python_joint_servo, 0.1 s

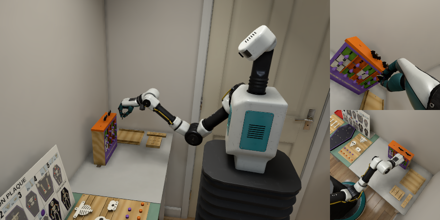R joints 32 11 95 6 -67 -6, 638 -319 247, 38 -16 -91, 93 8 37, 0, tips 15 41 125, 24 53 125, 6 55 125, -10 42 56, -22 42 51. Torso joints 395. Base. Camera 172 893 831, 17 -91 -39, -98 -20 5
arm.servo_j([0.566, 0.200, 1.664, 0.106, -1.178, -0.112])
arm.gripper.move(0.000)
arm.move_thumb(0.015, 0.041, 0.125)
arm.move_index(0.024, 0.053, 0.125)
arm.move_middle(0.006, 0.055, 0.125)
arm.move_ring(-0.010, 0.042, 0.056)
arm.move_little(-0.022, 0.042, 0.051)
torso.move(0.395)
base.move(0.000, 0.000, 0.000)

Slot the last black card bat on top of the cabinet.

arm.servo_j([0.612, 0.038, 1.631, -0.072, -1.114, -0.076])
arm.move_thumb(0.017, 0.057, 0.119)
arm.move_index(0.022, 0.046, 0.122)
arm.move_middle(0.006, 0.048, 0.122)
arm.move_little(-0.021, 0.041, 0.051)
